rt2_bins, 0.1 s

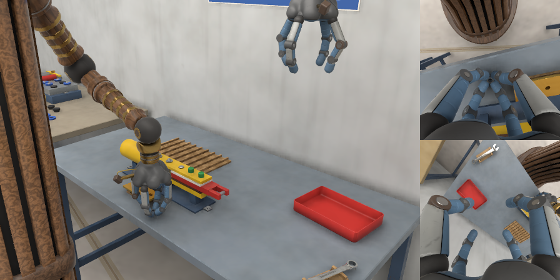R 569 -378 525, 0 0 -100, 0 100 0, 102, tips 0 -61 179, 61 0 179, 0 61 179, -61 0 179. L 324 5 19, 0 0 -100, -52 86 0, 13, tips 0 17 179, 16 1 179, 1 -15 179, -16 -1 179. Base. Camera -339 -927 735, 65 65 -38, 71 -71 0

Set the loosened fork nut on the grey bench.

0 128 128 128 128 128 128 122 128 128 128 128 128 128 128 128 128 128 128 128 128 128 128 128 128 128 241 128 131 129 132 129 130 127 124 130 123 127 130 128 128 128
